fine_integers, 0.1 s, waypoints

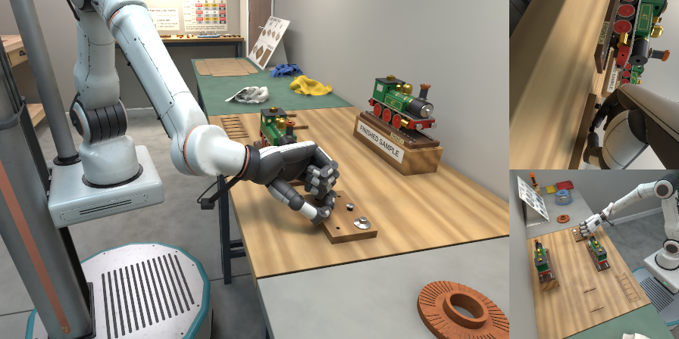R 445 -541 876, 54 -68 -50, 79 61 2, 2, tips 24 49 154, 26 82 157, 9 62 101, -14 57 90, -30 56 81. Base. Camera 69 -944 1260, 39 79 -48, 90 -44 1
44455,-54053,87589,9531,19101,-5297,188,2371,4862,15450,2570,8194,15675,925,6165,10105,-1384,5709,9020,-3030,5572,8130,0,0,0

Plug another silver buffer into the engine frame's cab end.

44478,-54096,88244,9519,19085,-5307,0,2435,5169,15397,2632,7884,15555,921,6204,9862,-1396,5768,8783,-3017,5628,7932,-6,-50,-1
